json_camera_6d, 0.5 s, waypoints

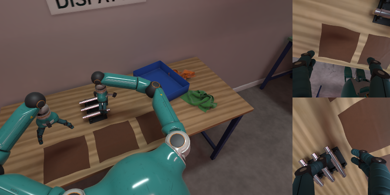R -249 62 1098, 0 69 72, -2 72 -69, 49, tips 0 -34 145, 12 32 146, -12 32 146. L -443 176 881, -1 69 72, 85 -38 38, 126, tips 0 75 145, 12 -74 147, -12 -74 147. Base. Camera 977, 1 -69 -72
{"right": {"position": [-0.249, 0.062, 1.098], "rotation": [1.000, 0.014, -0.011, -0.018, 0.719, -0.695], "gripper": 0.049, "thumb": [0.000, -0.034, 0.145], "index": [0.012, 0.032, 0.146], "middle": [-0.012, 0.032, 0.146]}, "left": {"position": [-0.443, 0.176, 0.881], "rotation": [-0.533, -0.615, 0.581, 0.846, -0.379, 0.375], "gripper": 0.126, "thumb": [0.000, 0.075, 0.145], "index": [0.012, -0.074, 0.147], "middle": [-0.012, -0.074, 0.147]}, "base": [0.000, 0.000, 0.000]}

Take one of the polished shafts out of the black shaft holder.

{"right": {"position": [-0.325, 0.053, 1.132], "rotation": [0.921, -0.281, 0.269, 0.388, 0.672, -0.630], "gripper": 0.050, "thumb": [0.000, -0.034, 0.145], "index": [0.012, 0.033, 0.146], "middle": [-0.012, 0.033, 0.146]}, "left": {"position": [-0.443, 0.176, 0.881], "rotation": [-0.533, -0.615, 0.581, 0.846, -0.379, 0.374], "gripper": 0.126, "thumb": [0.000, 0.075, 0.145], "index": [0.012, -0.074, 0.147], "middle": [-0.012, -0.074, 0.147]}, "base": [0.000, 0.000, 0.000]}
